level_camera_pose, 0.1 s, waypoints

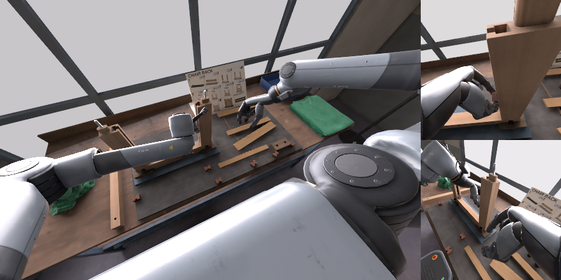R 150 437 394, -21 90 -38, -79 8 61, 18, tips 17 23 123, 26 70 125, 6 44 75, -13 41 66. L -72 517 427, 39 90 21, 63 -9 -77, 7, tips 17 -31 123, 25 -62 124, 6 -45 63, -14 -43 56. Base. Head -24 55. Camera 742, 0 82 57, 100 0 0
R537609348479590462421508561018t500500500i500500500m500500500r500500500 L482629357539590521563491423007t500500500i500500500m500500500r500500500 B500500500 E500500

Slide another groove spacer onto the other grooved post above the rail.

R537609348480590461421508560017m500500499r500500499 L482647357538590519562490422000t504482494i499517494 E502499
